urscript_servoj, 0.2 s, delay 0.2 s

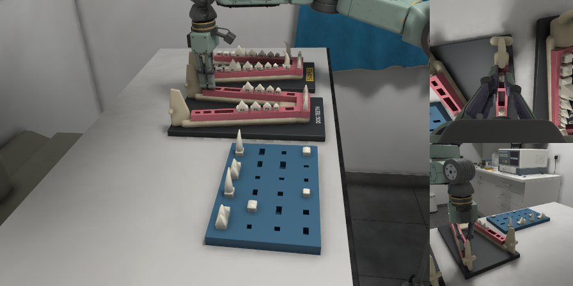R joints 51 96 -84 78 -85 97 -142, 812 -121 81, 0 -1 -100, -19 -98 1, 12. Torso joints 617. Camera 599 960 538, 16 -84 -52, -99 -15 -7
servoj([0.8832, 1.6840, -1.4700, 1.3533, -1.4848, 1.6980, -2.4746])
rq_move(229)
set_torso([0.617])

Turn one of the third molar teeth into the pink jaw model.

servoj([0.8855, 1.6772, -1.4741, 1.3570, -1.4886, 1.6904, -2.4746])
rq_move(236)
